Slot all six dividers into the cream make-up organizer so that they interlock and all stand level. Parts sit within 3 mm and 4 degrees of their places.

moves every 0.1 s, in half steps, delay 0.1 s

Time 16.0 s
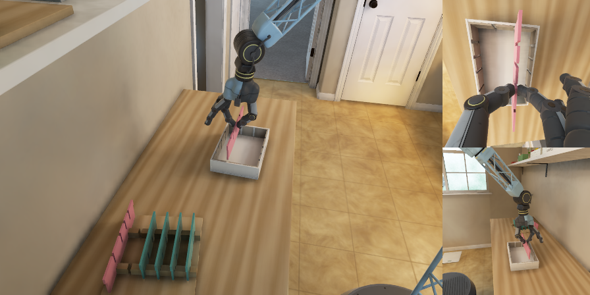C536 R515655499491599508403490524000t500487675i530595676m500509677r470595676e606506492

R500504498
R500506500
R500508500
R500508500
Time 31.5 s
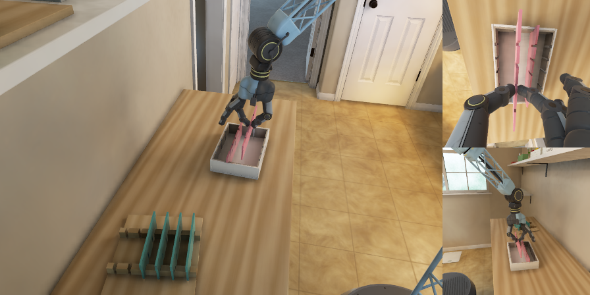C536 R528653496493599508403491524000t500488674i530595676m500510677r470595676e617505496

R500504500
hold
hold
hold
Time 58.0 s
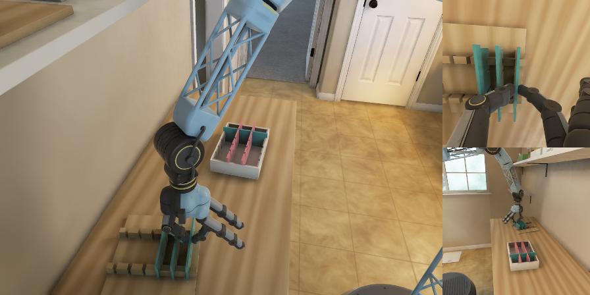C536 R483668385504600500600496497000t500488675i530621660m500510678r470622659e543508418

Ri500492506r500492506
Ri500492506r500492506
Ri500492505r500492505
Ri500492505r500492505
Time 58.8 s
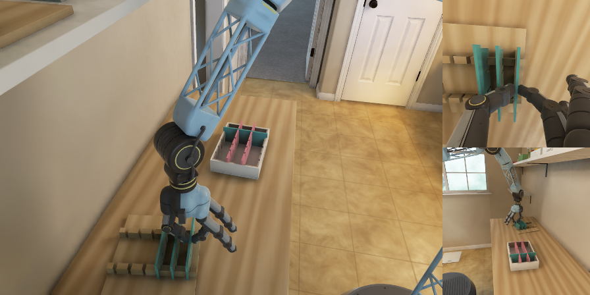C536 R483668385504600500600496497000t500488675i530607670m500510677r470607670e544508418

Ri500506495r500506495
Ri500507494r500506495
Ri500508493r500507494
Ri500507494r500507493
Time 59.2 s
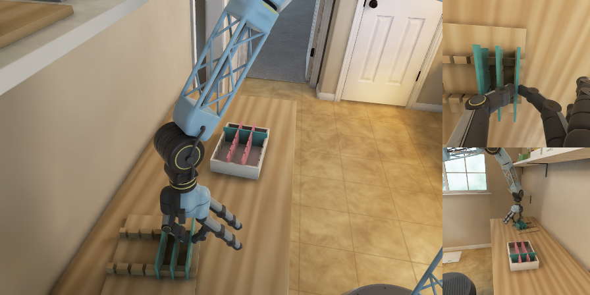C536 R483668385504600500600496497000t500488675i530619661m500510677r470619662e544508418

hold
hold
hold
R500482500
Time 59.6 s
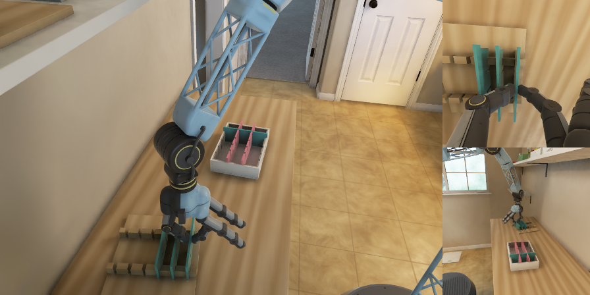C536 R483668385504600500600496497000t500488675i530627655m500510677r470625656e544508418

R500460500
R502426502
R507408511500496500500
R515410544502484500500
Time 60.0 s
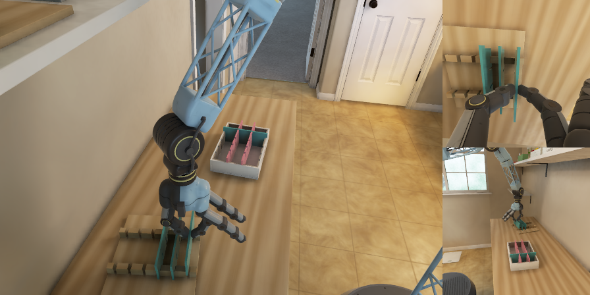C536 R483661385504600500600496497000t500488675i530626655m500510677r470626655e545502419

R529432582502470498500
R538456607502462498500
R539472613500460498500e548470576
R539480613502460498500
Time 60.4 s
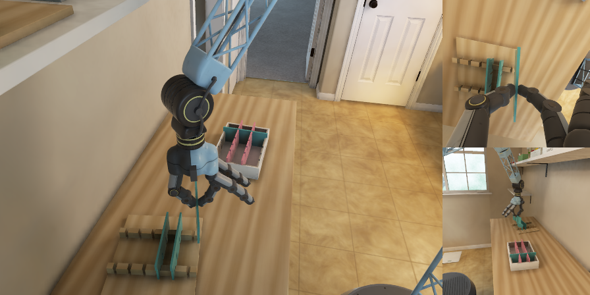C536 R488646399504600502599496514000t500488675i530627655m500510677r470626655e554489430

R539484613502460498500
R541488614502460498500
R541492616502460498500
R541494616502460498500
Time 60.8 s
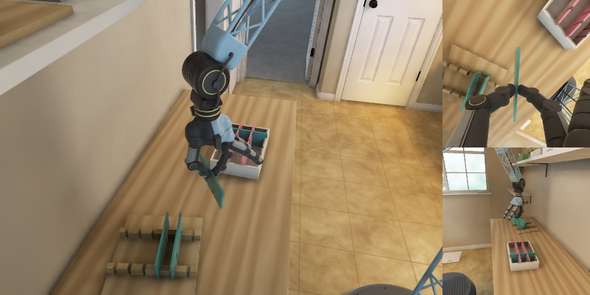C536 R496643422504600504591495542000t500488675i530627655m500510677r470626655e564485445

R541496614504460500500
R541498616504460500500
R541500616502460500500e555498561
R541502614502460500500e557502561
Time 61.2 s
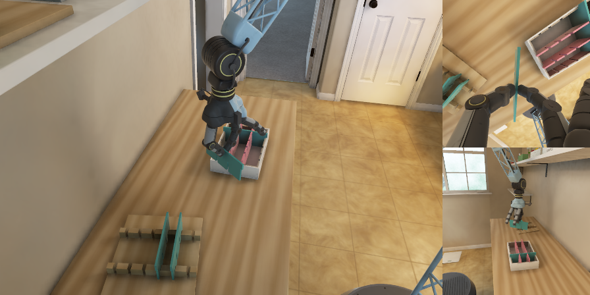C536 R504642446502600508575493566000t500488675i530627655m500510677r470626655e576484459

R541504614504460500500
R541506614504462500500
R539508613502462502500
R538514609502462502500
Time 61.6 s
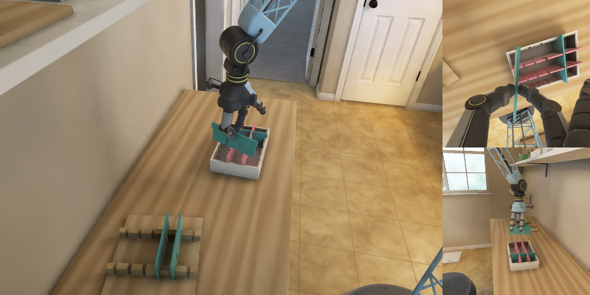C536 R513643470500600510553492584000t500488675i530627655m500510677r470626655e588486472

R537518601502464502500
R530522584502470502500
R523526563502478500500
R512526536502488500500
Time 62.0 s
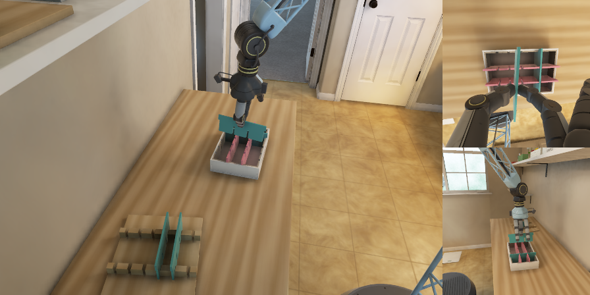C536 R520646490497599510530492595000t500488675i530627655m500510677r470626655e601491484

R502524514
R500514502
hold
hold
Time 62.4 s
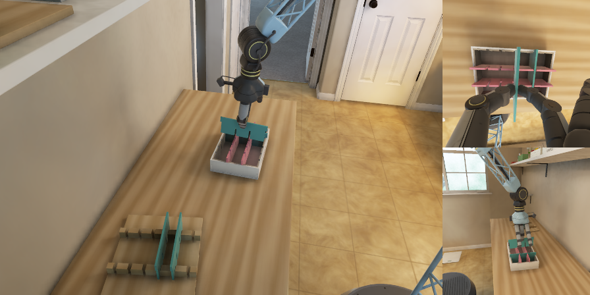C536 R521651495496599510525491596000t500488675i530627655m500510677r470626655e602496486

R502500498
hold
R500500498500498500500
R500502498498498502500
R500504498
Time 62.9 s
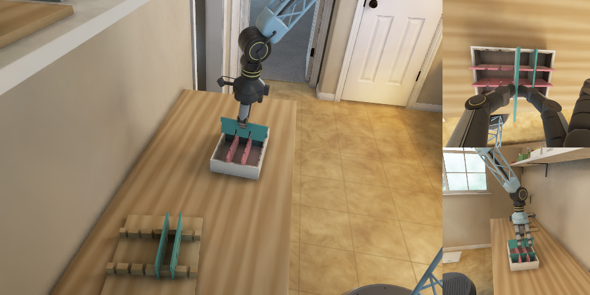C536 R522651495496599510525491596000t500488675i530627655m500510677r470626655e602496486

R500504500
R498506500
R500508498
R502510498
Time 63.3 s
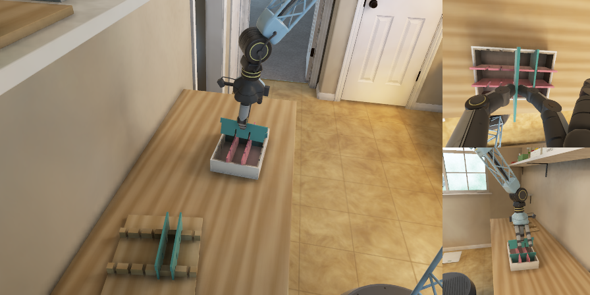C536 R521652495495599509524492597000t500488675i530627655m500510677r470626655e602497487

R500510500
R500512500
R500512500
R500512500
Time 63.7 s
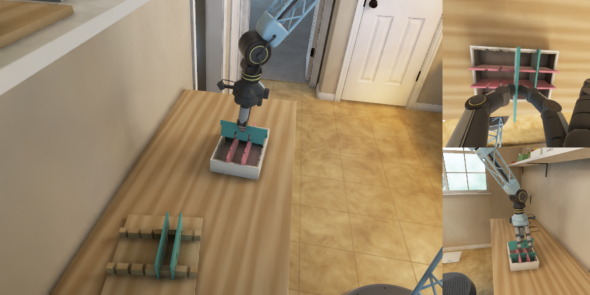C536 R522654495495599509524492597000t500488675i530627655m500510677r470626655e602498487

R500510500
R500510500
R500510500
R502508498
